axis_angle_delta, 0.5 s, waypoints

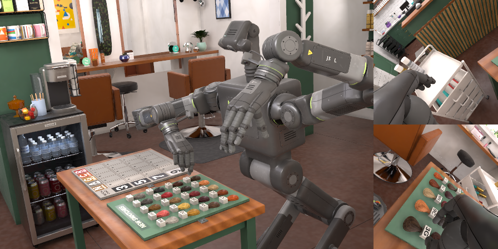R 324 -44 906, 0 0 -100, 1 100 0, 15, tips 15 25 124, 15 67 125, 6 43 74, -10 40 66, -21 39 59. L 440 434 1148, 0 0 -100, -100 0 0, 96, tips 15 12 123, 21 -106 124, 4 -106 125, -13 -107 122, -28 -104 102. Base. Camera 1007 1127 1430, -50 -83 -26, -84 53 -8

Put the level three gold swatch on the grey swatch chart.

right position: 0.0 0.0 -0.8; rotation: -0.28 0.39 0.88 0.7; gripper: 2.0; thumb: -0.1 -0.3 0.0; index: 0.0 0.4 0.1; middle: 0.0 0.1 0.0; ring: 0.0 0.0 0.0; little: 0.0 0.0 0.1
left position: 0.1 0.0 0.0; rotation: 0.93 -0.37 -0.07 0.1
base: 0.0 0.0 0.0
